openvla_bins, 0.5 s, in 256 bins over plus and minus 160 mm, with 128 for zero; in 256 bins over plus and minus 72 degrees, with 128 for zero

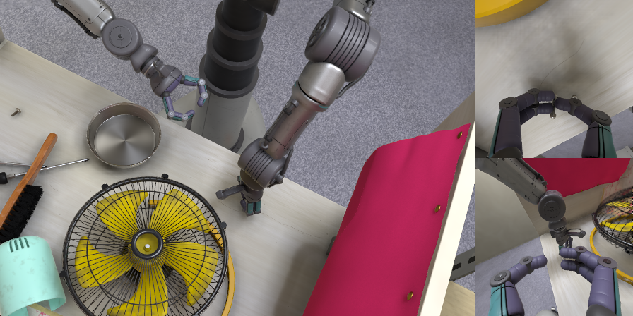R -65 -79 859, 72 68 9, -66 72 -20, 13, tips 0 -13 84, 8 12 85, -8 12 85. L 15 82 975, -15 43 89, -32 -87 37, 0, tips 0 7 83, 8 -5 84, -8 -5 84. Camera 913, 15 -44 -89

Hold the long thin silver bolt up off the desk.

128 129 128 129 131 127 40 128 128 128 128 128 128 128 128 128 129 126 125 128 128 128 0 128 127 128 128 129 128 128 128 128
